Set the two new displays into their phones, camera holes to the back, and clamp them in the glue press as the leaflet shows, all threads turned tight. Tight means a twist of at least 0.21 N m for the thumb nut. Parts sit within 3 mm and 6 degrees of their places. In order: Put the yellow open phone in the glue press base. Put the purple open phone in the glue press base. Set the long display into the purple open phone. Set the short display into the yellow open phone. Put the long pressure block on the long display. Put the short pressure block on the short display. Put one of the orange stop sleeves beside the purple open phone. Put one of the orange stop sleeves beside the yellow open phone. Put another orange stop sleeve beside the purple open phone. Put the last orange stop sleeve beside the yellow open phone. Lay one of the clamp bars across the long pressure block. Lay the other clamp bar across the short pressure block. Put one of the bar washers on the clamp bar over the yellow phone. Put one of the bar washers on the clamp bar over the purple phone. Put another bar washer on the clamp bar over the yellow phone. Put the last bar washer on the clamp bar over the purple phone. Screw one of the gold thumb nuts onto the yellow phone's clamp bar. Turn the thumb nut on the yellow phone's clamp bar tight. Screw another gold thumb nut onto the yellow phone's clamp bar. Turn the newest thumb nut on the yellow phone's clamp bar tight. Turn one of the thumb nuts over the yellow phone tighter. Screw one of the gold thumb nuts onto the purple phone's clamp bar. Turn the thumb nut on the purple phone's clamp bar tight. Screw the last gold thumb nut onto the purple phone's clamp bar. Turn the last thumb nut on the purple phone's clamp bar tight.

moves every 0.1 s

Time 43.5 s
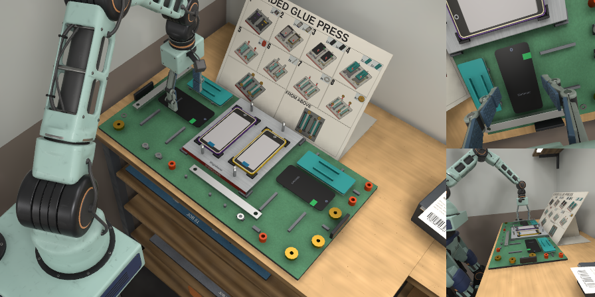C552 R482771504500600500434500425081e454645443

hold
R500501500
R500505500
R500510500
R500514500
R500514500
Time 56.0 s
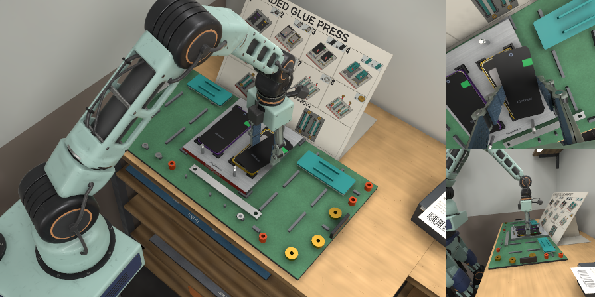C552 R532772461500600499565500424064e492641413

R492501508500486500500
R496501505500492500500
hold
R500500500
hold
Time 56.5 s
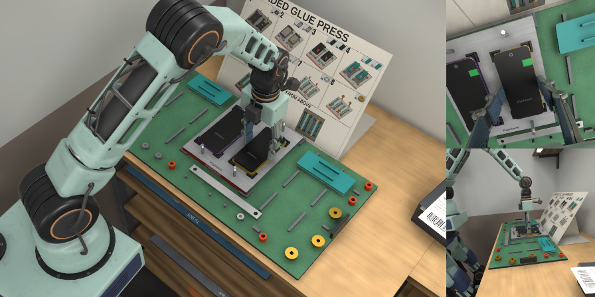C552 R530772463499600500575500434064e492642413

hold
R500501500
R500502499
R500504499
R500505500
hold
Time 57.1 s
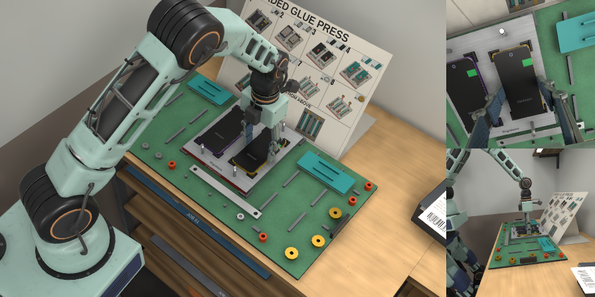C552 R530774463499600500575500434064e492642414

R500501500
hold
hold
R500501500500500500510
R500501500500500500508
hold
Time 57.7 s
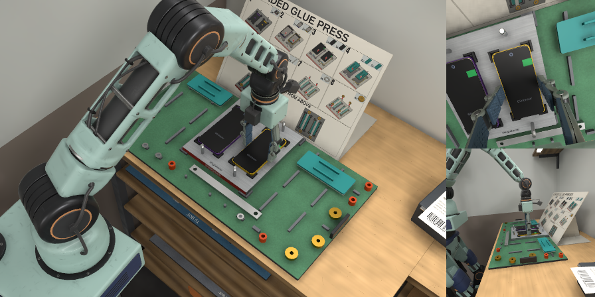C552 R530774463500600499575500434071e492643414

hold
R500495500
R500486500
R503482499500497500500
R507486497500491500500
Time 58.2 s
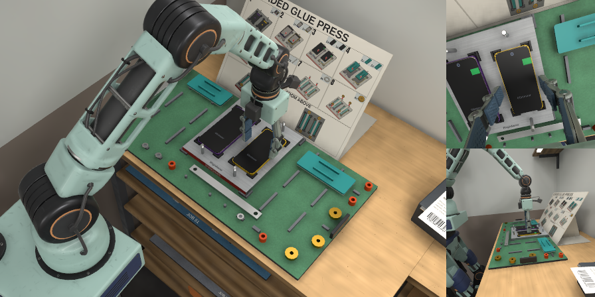C552 R530770463500600500576500435072e491640412

R516493495499482500500
R527498492499471500500
R536500488500461499500
R542500485500454499500
R545500484500450500500
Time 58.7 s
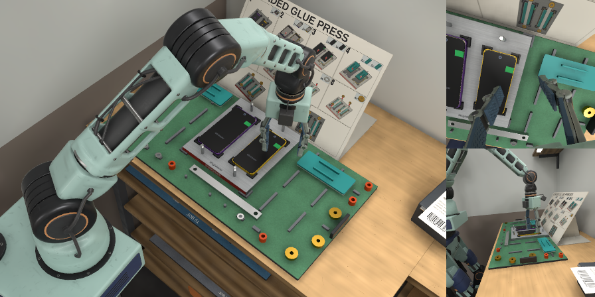C552 R545767458501600499600499490072e500645405

R547501485500449500500
R544501485500451499500
R539501486500456499500
R530501489501466499500
R520501493501477499500
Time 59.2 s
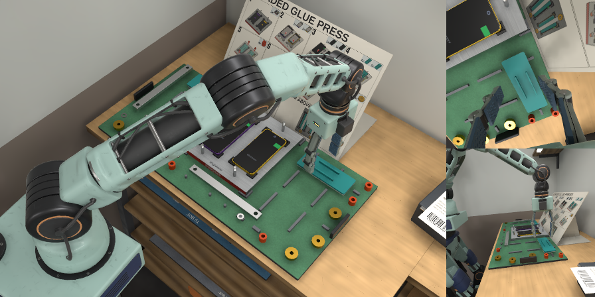C552 R567768451500600500574500568072e513657395

R511500497500488499500
R504501499500496499500
R501500500500499499500
R499500500
hold
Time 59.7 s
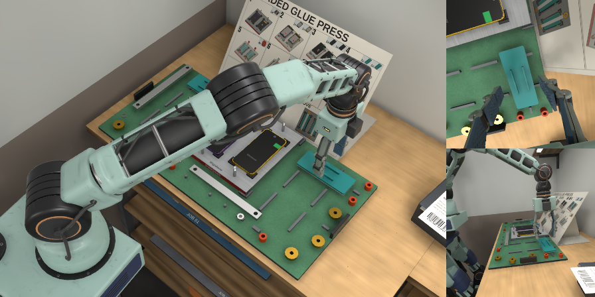C552 R570768450501600501565499576072e514659394

R500502500500500501470
R501505500499500502500
R501508500
R500510500e504508499
R500510500500499500500
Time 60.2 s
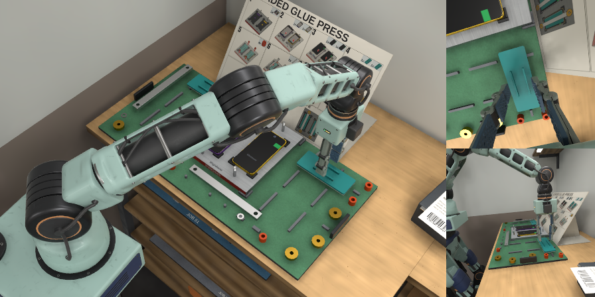C552 R570771450499600499565501576045e516662394

R500509500
R500508500
R500507500
R500504500
hold
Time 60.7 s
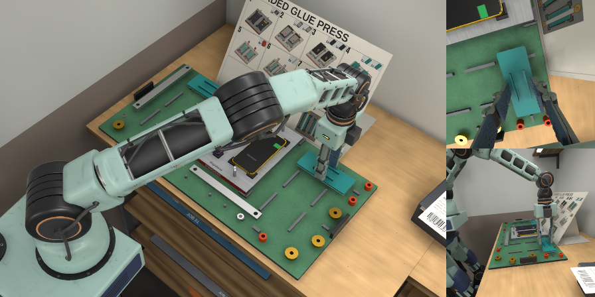C552 R570775450499600500565501576042e517664395

hold
R500500500500500500479
hold
hold
hold
hold
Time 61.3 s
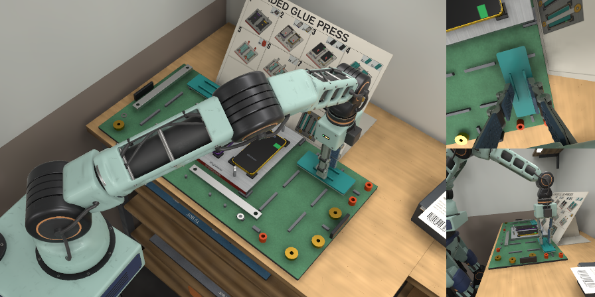C552 R570775450499600500565501576029e517664395

hold
R500498500
R500488500
R499476500500501500500
R495468502500504500500
R489469505500508500500
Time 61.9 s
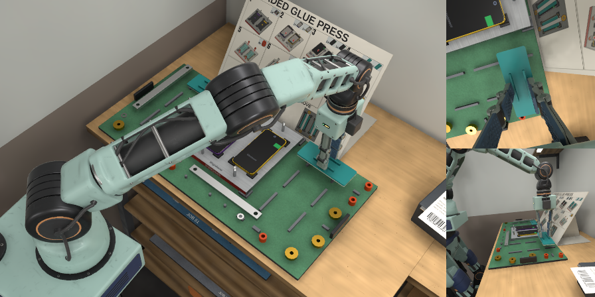C552 R569765451500600500568500573029e514659394

R479480511500515500500
R469493516500523501500
R460499521500529501500
R456500523500532500500
R454500524499534500500
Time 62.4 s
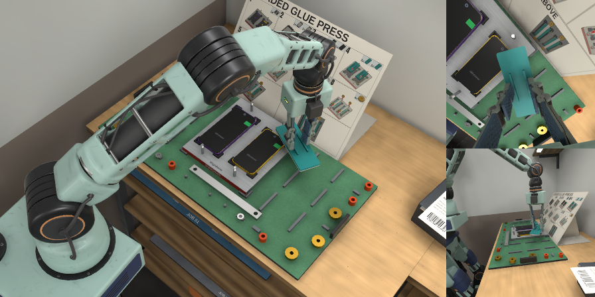C552 R549762460500600500595500532029e504647400

R454500524499535501500
R454500524500535501500
R454499523500534501500
R454500524500534500500
R455503523500534500500e478492519
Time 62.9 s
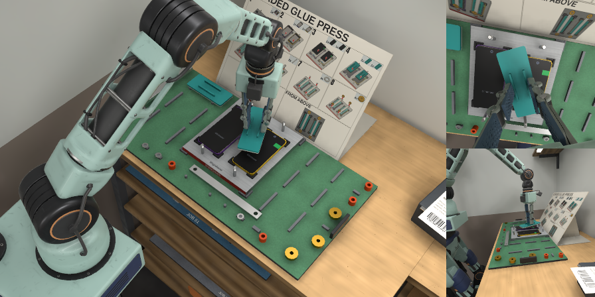C552 R524762473500600499594500467029e490640412

R459510521500531501500
R465516518500526501500
R475516513500519500500
R485511508501511500500
R493506503501505500500
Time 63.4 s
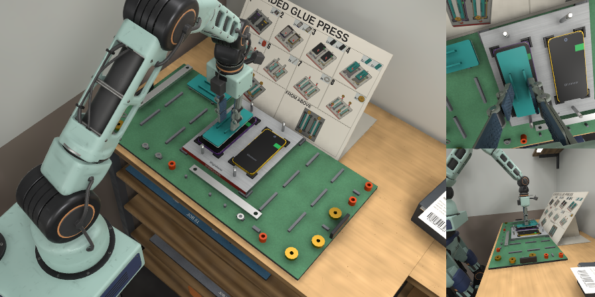C552 R510768481500600499576500435029e483640421

hold
hold
hold
R500501500
R501503500
R501505500
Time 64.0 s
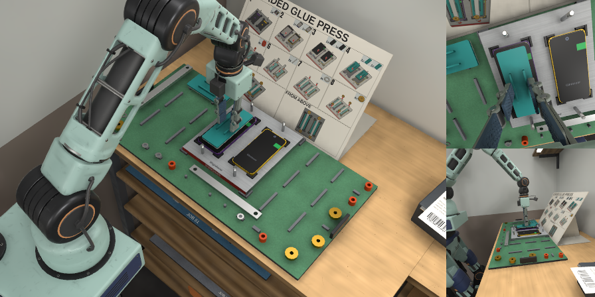C552 R510770481500600500576500435029e483640422

R500505500
R500504500
hold
hold
R500501500500500500513
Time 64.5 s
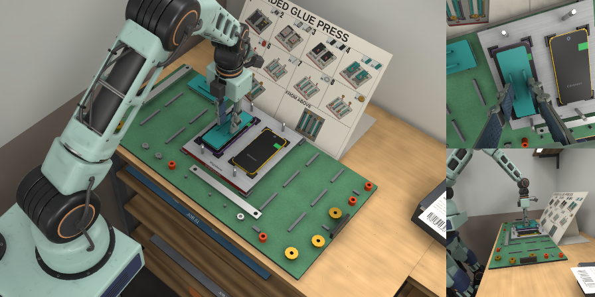C552 R510771481500600500576500435029e483641423

hold
hold
hold
R500496500
R500488500
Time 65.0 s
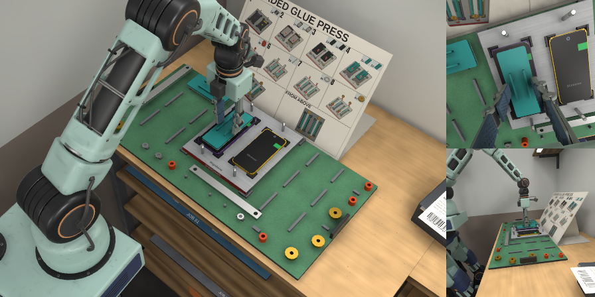C552 R510770481500600500576500435042e483641422

R499486503500503500500
R498490507500508500500
R495496515500518500500
R492499525500529500500
R489500534499539500500
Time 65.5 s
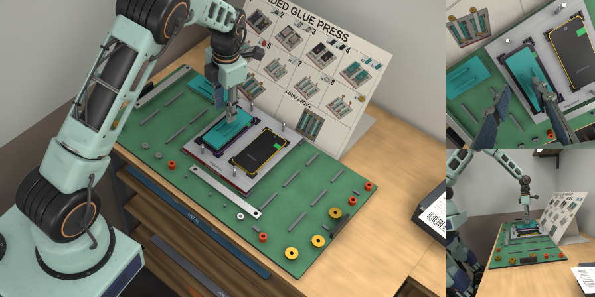C552 R507766489500600500549500413042e479641426

R487500541499546501500
R486500544500550500500
R486501544500551500500
R486502542500548500500
R488504537501543500500
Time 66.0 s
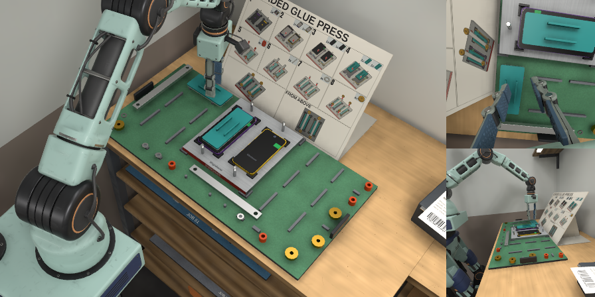C552 R500766513498600499461498408042e469652443

R491505529501534499500
R494504519501522499500
R497503510501512500500
R500501504501505500500
hold
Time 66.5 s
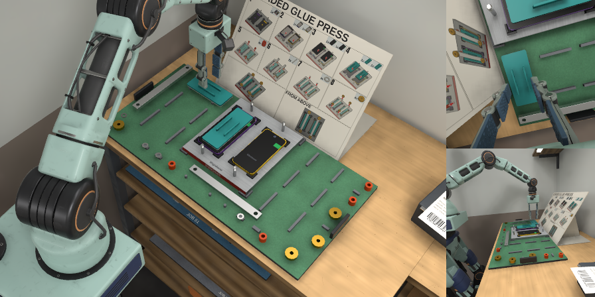C552 R498768520499600500435499424042e465659449

hold
hold
R499505499500500499500
R499511499
R499514499
R500513499
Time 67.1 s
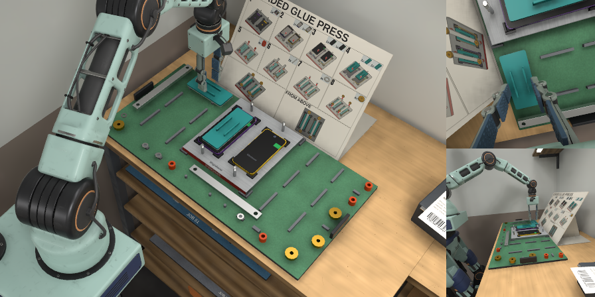C552 R498771520500600500435500424042e465660450

R500510500
R500508500
hold
hold
hold
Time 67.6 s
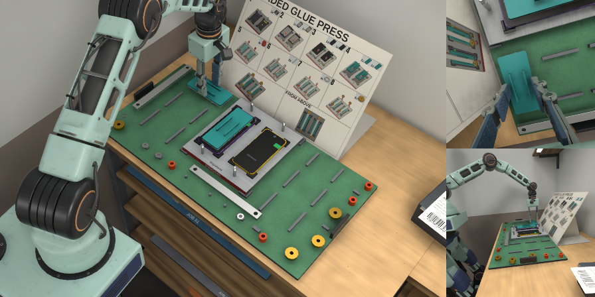C552 R498775519500600500435500424042e465662451

R500500500500500500479
hold
hold
hold
hold
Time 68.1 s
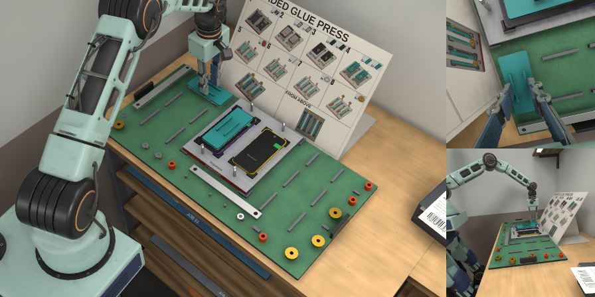C552 R498775519500600500435500424029e465662451

hold
R500494500e502497498
R500482500500500500490e501491495
R502472497500498500500e500485491
R503467493499495500500e500481488
